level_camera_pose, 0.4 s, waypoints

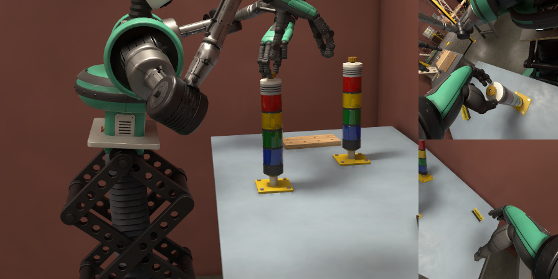R 186 154 1210, 0 100 0, 99 0 14, 96, tips 15 -12 123, 21 106 124, 4 106 125, -13 107 122, -28 104 102. L 159 241 1530, -1 100 -1, 53 1 85, 43, tips 16 -19 124, 24 -76 126, 6 -77 125, -10 -40 60, -21 -39 55. Base. Camera 580, -1 27 96, 100 6 0
R547539553500600500599500514096t500500500i500500500m500500500r500500500l500500500 L540560633499600499553501585043t500500500i500500500m500500500r500500500l500500500 B500500500

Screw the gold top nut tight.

L538549645500600499553501585044t499501500r500500506l500500502
